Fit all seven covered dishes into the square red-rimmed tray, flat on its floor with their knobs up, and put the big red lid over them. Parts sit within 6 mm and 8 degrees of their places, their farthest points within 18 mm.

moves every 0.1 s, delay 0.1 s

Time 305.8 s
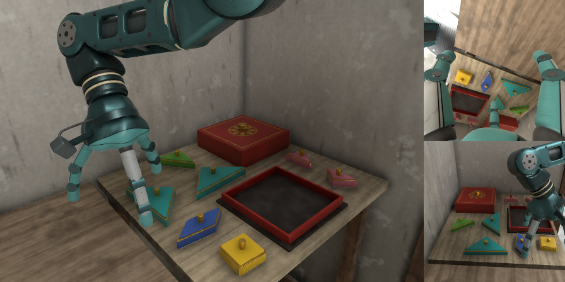C525 R461571357500600500445500584148t500416653i573542653m427542653e508494344

hold
B498500496
B493500485
B487500471
R502499499 B481501457
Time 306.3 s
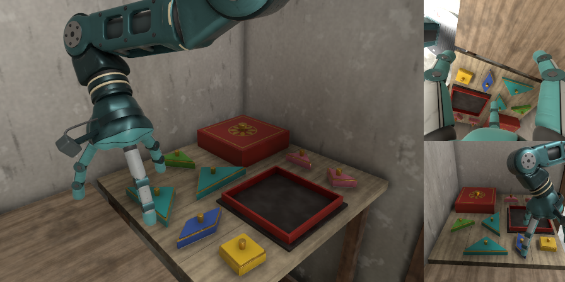C525 R464571359501600500448500585148t500416653i573542653m427542653e510494344

B475501445
B471502436
R501499499 B468502431
B467502429
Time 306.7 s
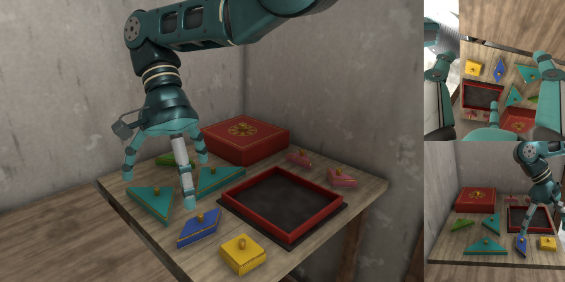C525 R483571369500600500463500593148t500416653i573542653m427542653e523494346

B467502430
B469502432
B472502438
B476501448
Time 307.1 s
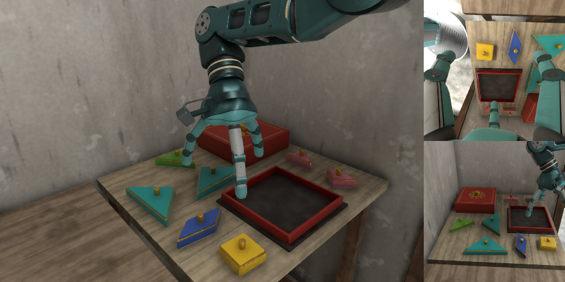C525 R507571376500600500484500599148t500416653i573542653m427542653e543494345

B481501460
B487501473
R498501501 B494500487
R497501500 B503500499
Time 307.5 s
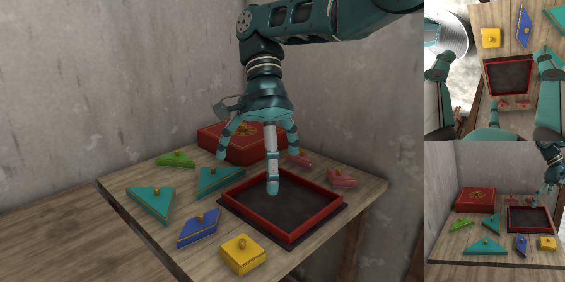C525 R521571377500600500495500600148t500416653i573542653m427542653e554494343

B514501506
B526501511
B537501514
B547501517
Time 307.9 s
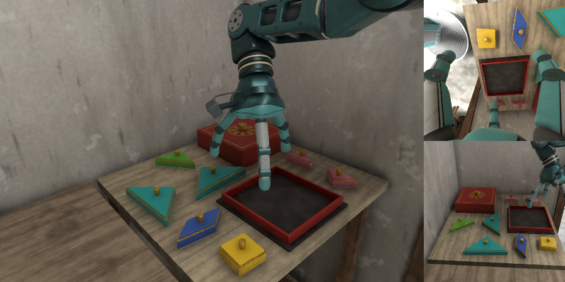C525 R517570382500600500492500600148t500416653i573542653m427542653e552494347

B554501522
B560502524
B563502526
B564502526
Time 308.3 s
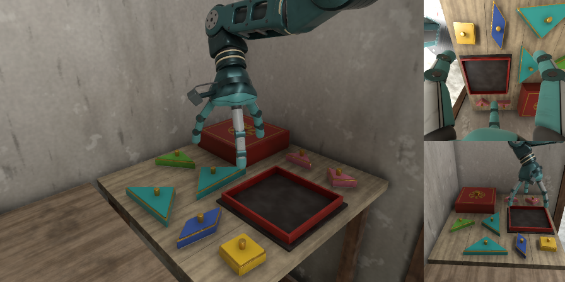C525 R506571402500600500485500599148t500416653i573542653m427542653e544494367

B562502525
B559501524
B552501521
B544501519
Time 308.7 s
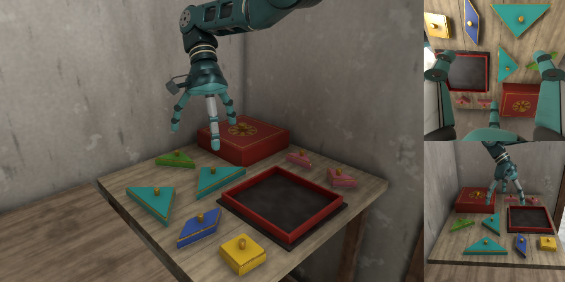C525 R493571422500600500478500598148t500416653i573542653m427542653e534494390

B534501515
R501498497 B523500509
B511500503
hold
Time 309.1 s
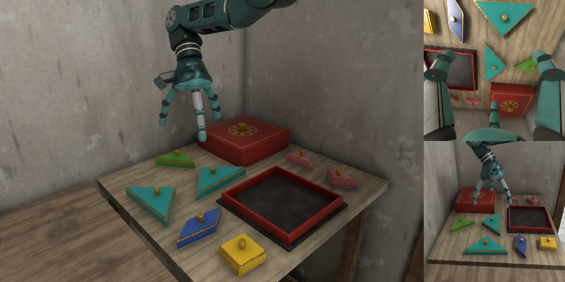C525 R486571432500600499474501597148t500416653i573542653m427542653e527494403

hold
hold
hold
hold
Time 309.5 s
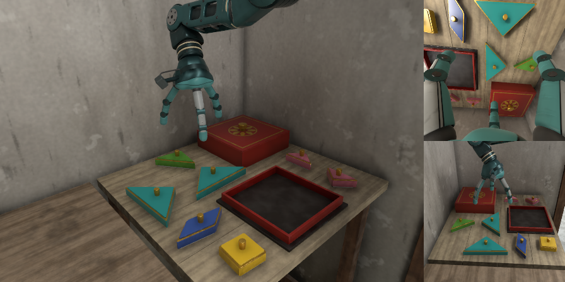C525 R487570431500600500474500597148t500416653i573542653m427542653e527494404

hold
hold
hold
R502501501501499501500t500501500i499500500m501500500
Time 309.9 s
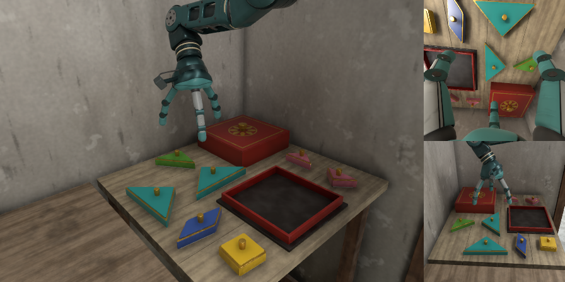C525 R486571431500600500474500597148t500416653i573542653m427542653e527494404

R503504504501498501500t500507500i494497500m506497500
R507507511502495502500t500512500i490494500m510494500
R511507518504491503500t500511500i490494500m510494500
R517509521505488503500t500509500i491495500m509495500
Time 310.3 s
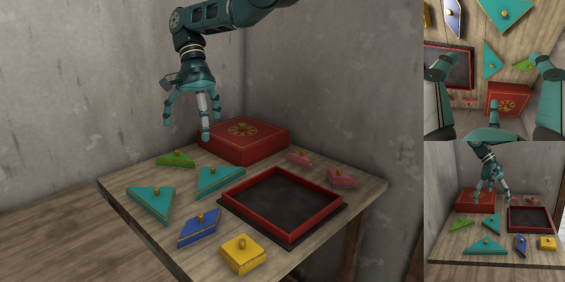C525 R488573434498600502468497595134t500425653i565538653m435538653e527494405

R520509521506485503500t500506500i491495500m509495500
R523508518505484502500t500505500i491495500m509495500
R524509516503484500500t500505500i491495500m509495500
R524509514502484498500t500506500i491495500m509495500
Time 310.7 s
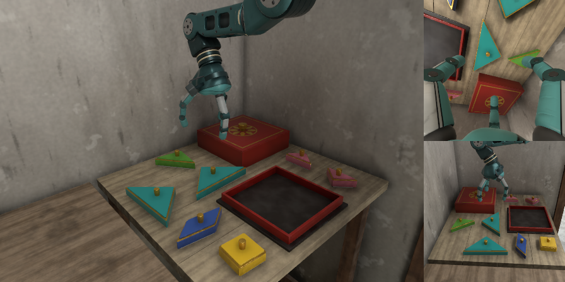C525 R497577443492599508448489585112t500433653i554531653m446531653e533498405

R524509512502483497500t500508500i490495500m509495500
R526510509501483497500t500508500i490494500m510494500
R526509508500484497500t500508500i490494500m510494500
R527509506500484496500t500508500i490494500m510494500
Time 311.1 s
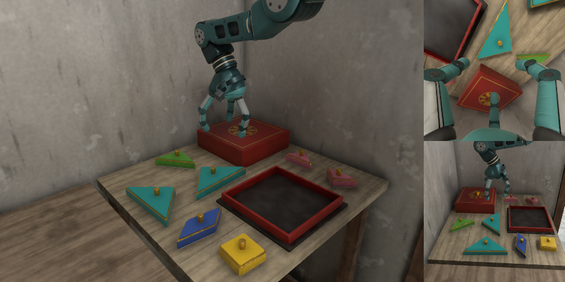C525 R508581449494599508428490569089t500442653i543525653m456525653e536500407

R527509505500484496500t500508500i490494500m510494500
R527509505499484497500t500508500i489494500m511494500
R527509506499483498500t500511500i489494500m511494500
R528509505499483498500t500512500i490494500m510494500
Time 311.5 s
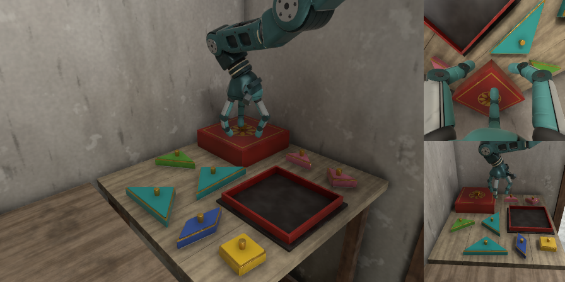C525 R520585452496600505413494549064t500452653i532518653m468518653e541505406

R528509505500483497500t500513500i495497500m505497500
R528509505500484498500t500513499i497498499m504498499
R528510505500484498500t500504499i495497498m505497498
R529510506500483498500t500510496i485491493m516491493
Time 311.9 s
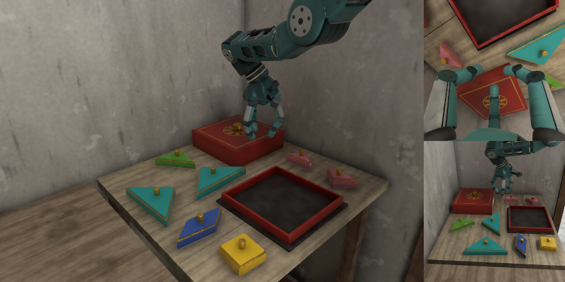C525 R532589454498600504403497525042t500468653i524514653m476514653e548511403

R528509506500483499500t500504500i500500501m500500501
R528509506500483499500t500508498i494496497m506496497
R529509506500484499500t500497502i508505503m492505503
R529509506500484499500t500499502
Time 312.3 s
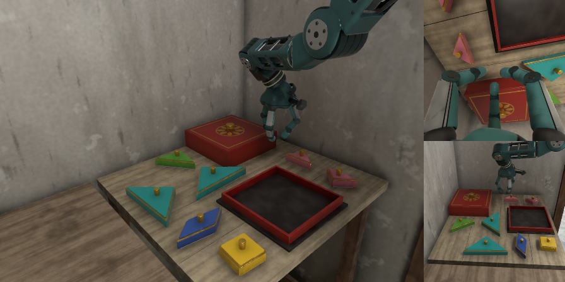C525 R545593457499600502400499499027t500475651i517510650m483510650e555516399

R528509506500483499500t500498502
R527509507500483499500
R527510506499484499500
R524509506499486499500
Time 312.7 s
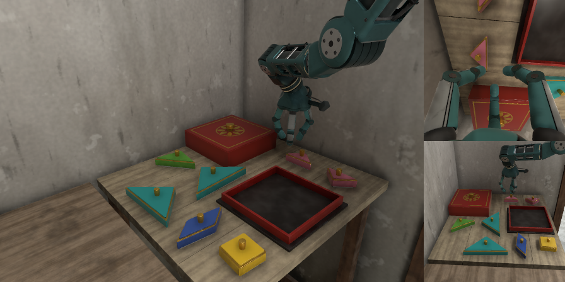C525 R557597461499600501403500474038t500472653i524514652m477513652e562520396

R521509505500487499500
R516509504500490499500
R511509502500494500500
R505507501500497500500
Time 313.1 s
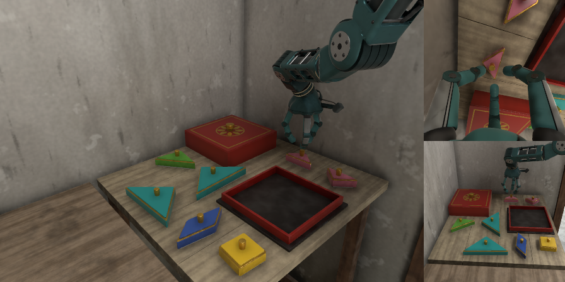C525 R565601463500600500409500458038t500472653i524514652m477514652e566522396

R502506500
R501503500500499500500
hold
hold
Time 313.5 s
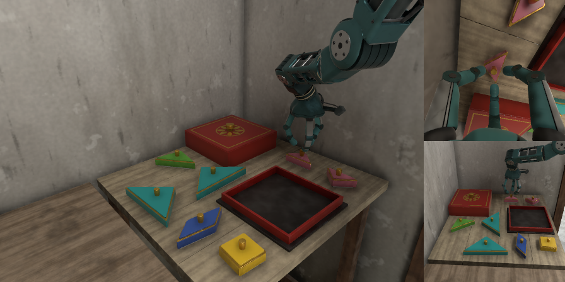C525 R566603463500600500410500456038t500472653i524514652m477514652e567521396

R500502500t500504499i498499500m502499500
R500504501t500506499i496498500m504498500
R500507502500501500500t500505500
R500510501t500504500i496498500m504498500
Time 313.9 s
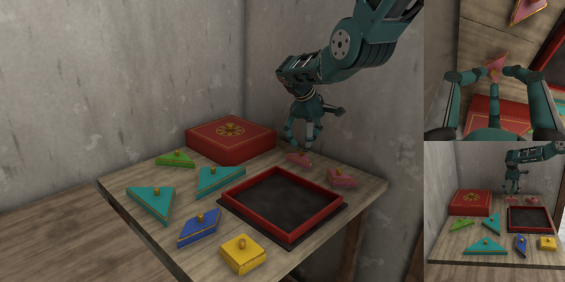C525 R566605463500600500410500456032t500477652i522512652m479512652e566521397

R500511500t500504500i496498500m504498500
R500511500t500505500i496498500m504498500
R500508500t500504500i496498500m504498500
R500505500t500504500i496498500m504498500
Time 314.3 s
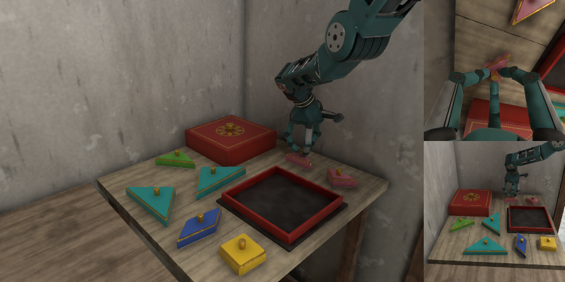C525 R566609463500600500410500456022t500482652i517510652m483510652e565518401

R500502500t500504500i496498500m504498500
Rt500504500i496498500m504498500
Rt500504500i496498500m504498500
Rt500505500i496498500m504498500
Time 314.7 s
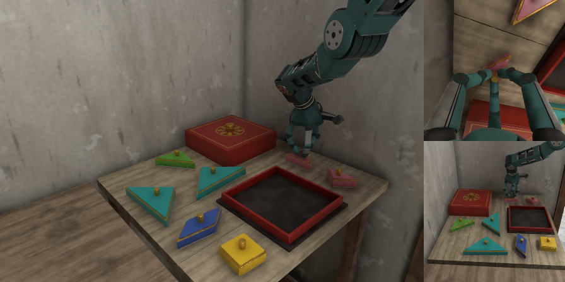C525 R566610463500600500410500456013t500486652i513508652m487508653e565517402

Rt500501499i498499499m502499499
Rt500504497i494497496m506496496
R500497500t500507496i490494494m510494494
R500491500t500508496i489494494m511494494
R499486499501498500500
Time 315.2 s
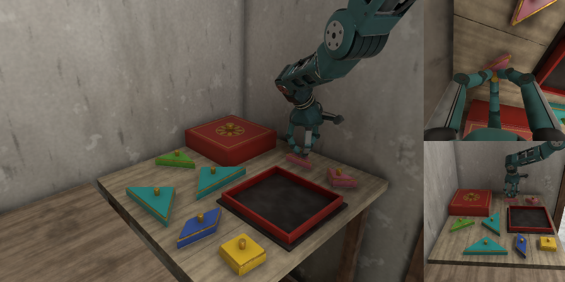C525 R567610463500600500410500456011t500487652i512507652m488507652e565518401

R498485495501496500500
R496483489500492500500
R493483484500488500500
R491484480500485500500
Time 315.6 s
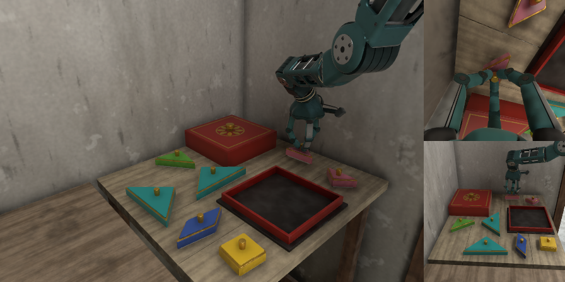C525 R566603461500600500413500450010t500488652i512507652m488507652e567524392

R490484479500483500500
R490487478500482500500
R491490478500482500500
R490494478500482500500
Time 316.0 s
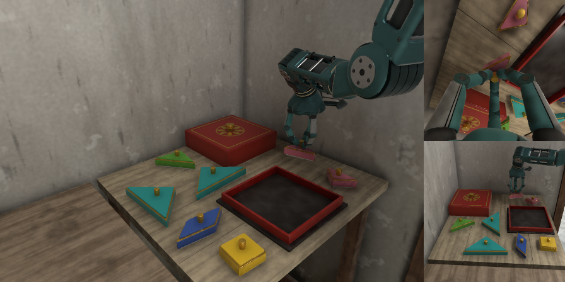C525 R562597452500600501428501430010t500488652i512507652m488507652e570530377

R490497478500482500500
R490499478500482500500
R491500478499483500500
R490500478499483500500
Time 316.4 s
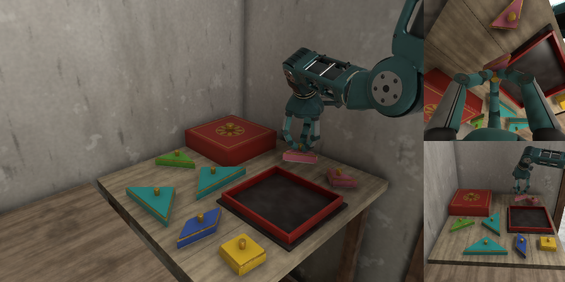C525 R558595442501600501450501413010t500488652i512507652m488507652e573533365

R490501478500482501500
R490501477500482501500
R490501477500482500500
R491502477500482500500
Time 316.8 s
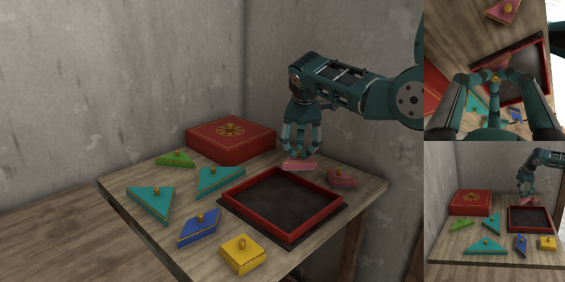C525 R554595432500600500475500403010t500488652i512507652m488507652e577534355

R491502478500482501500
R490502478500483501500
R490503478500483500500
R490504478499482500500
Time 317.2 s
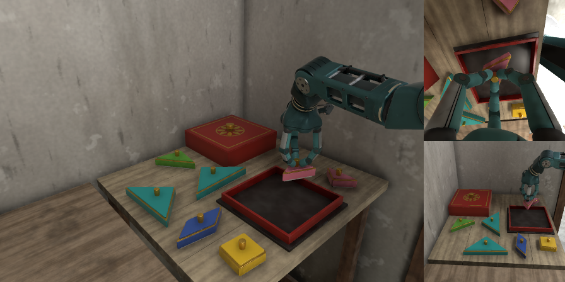C525 R550596422500600501502501400010t500488652i512507652m488507652e582534346

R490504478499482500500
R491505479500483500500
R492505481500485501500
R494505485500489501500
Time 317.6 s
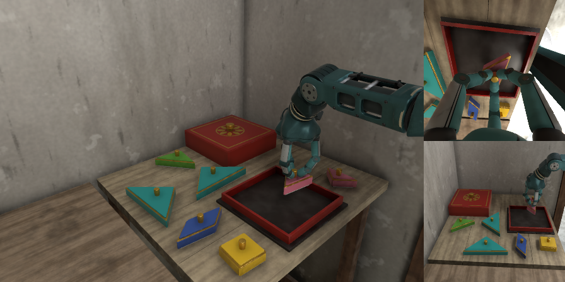C525 R546598412501600500529500404010t500488652i512507652m488507652e587532340

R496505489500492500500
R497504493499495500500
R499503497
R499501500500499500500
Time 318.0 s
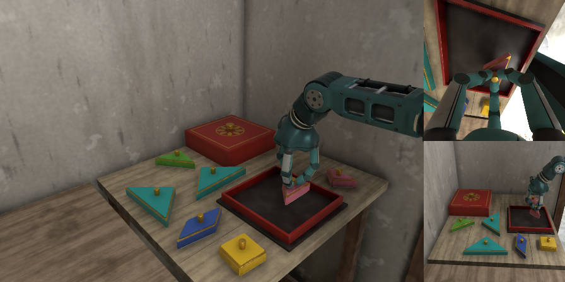C525 R544600407500600500541500409010t500488652i512507652m488507652e589532338

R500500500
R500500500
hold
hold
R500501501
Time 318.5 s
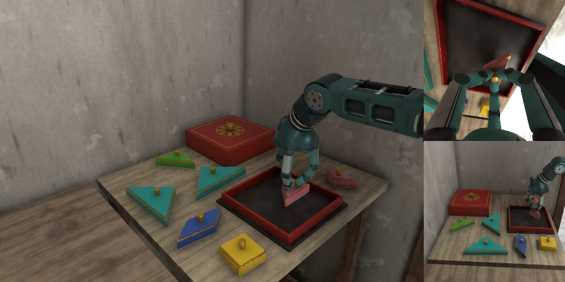C525 R544600407500600500542500409010t500488652i512507652m488507652e589532338

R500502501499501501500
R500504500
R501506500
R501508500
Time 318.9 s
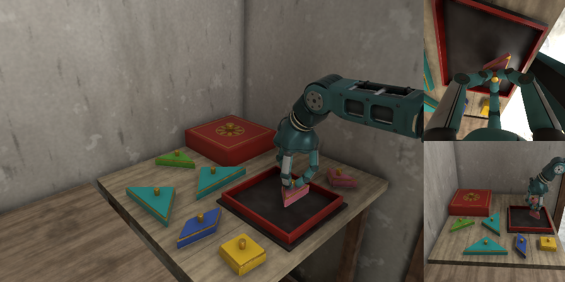C525 R544602407499600499541500409010t500488652i512507652m488507652e589532338

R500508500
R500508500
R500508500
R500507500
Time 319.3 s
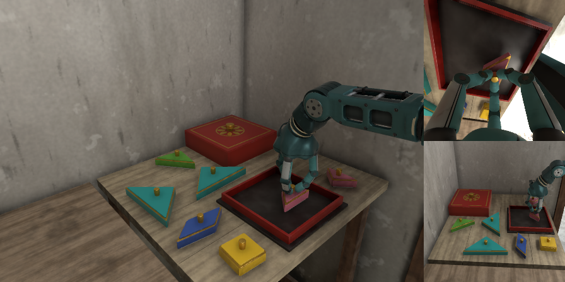C525 R544605407500600499541499409010t500488652i512507652m488507652e588532338

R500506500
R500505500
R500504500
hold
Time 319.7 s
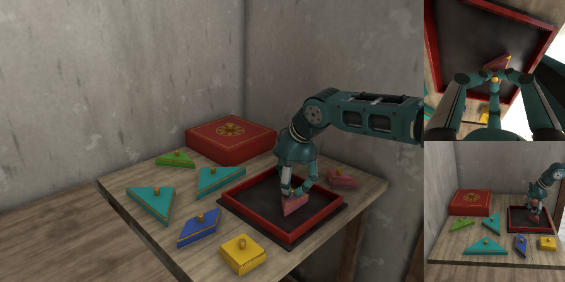C525 R544608407500600499541499409010t500488652i512507652m488507652e588532339

hold
R500500500t500506498i493495496m507495496
Rt500502499i498498499m503498499
Rt500499500i501500500m499500500
R500499500t500499500i501501500m499501500
R500495500t500498500i501501500m498501500
R500491500t500498500i502501500m498501500
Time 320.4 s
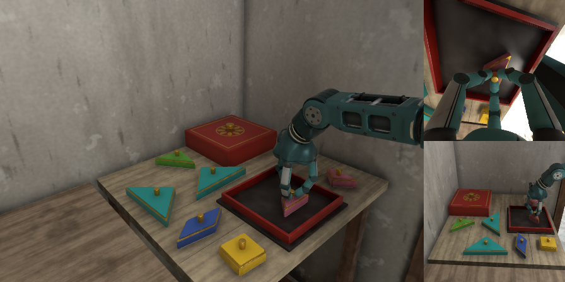C525 R544608407500600499541500409013t500486652i513508652m487508653e588532339

R498488501t500494500i505503500m495503500
R495488503t500489500i510506500m491505500
R487489510500499500500t500489500i508505500m491505500
R477491518500498500500
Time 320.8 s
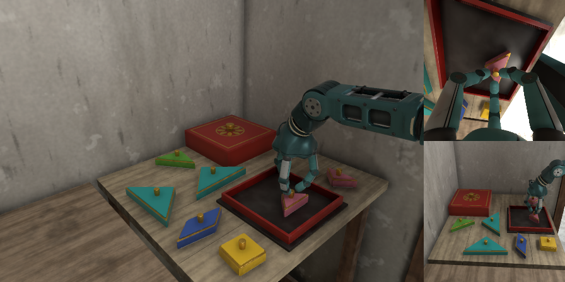C525 R543604407499600499541500409024t500480652i518510652m483510652e588532339

R468495526500497500500
R462499531500496500500
R459500532500496500500
R458501532500497500500
